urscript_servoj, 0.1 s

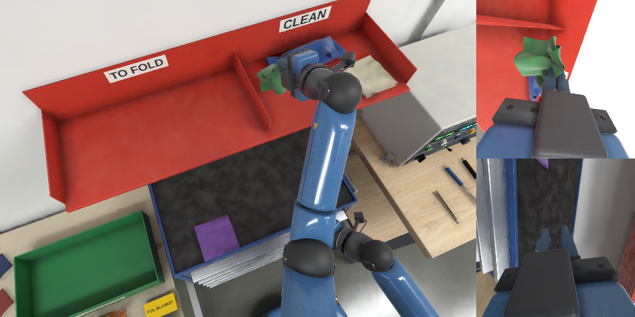R joints -15 -17 126 14 -52 -105, 481 -66 141, 75 39 -53, 47 24 85, 24. L joints -32 61 71 -28 -77 114, 778 -104 472, 86 0 -50, 50 0 86, 6. Torso joints 844. Base. Camera 345 178 991, 42 -15 -90, -37 -93 -2
servoj([-0.2603, -0.2978, 2.2002, 0.2375, -0.9154, -1.8343]) # right
rq_move(189) # right
servoj([-0.5635, 1.0580, 1.2339, -0.4910, -1.3515, 1.9906]) # left
rq_move(238) # left
set_torso([0.844])
set_base([0.000, 0.000, 0.0000])

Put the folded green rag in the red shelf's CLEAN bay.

servoj([-0.5667, 0.9966, 1.2670, -0.5320, -1.2539, 2.0187]) # left
rq_move(239) # left
set_base([0.000, 0.000, -0.0001])
